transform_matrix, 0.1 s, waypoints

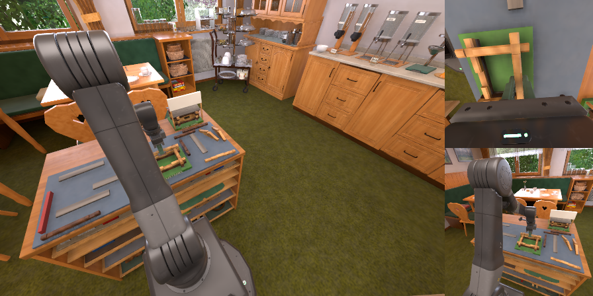R 538 -75 841, 0 0 -100, 100 -1 0, 15. Base. Camera -99 -44 1402, 61 -38 -70, -53 -85 0
matrix: 0.012 1.000 -0.003 0.538 1.000 -0.012 -0.003 -0.075 -0.003 -0.003 -1.000 0.841; gripper: 0.015
base: 0.000 0.000 0.000

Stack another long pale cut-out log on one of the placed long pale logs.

matrix: 0.022 1.000 0.006 0.538 1.000 -0.022 0.006 -0.075 0.006 0.006 -1.000 0.838; gripper: 0.009
base: 0.000 0.000 -0.001
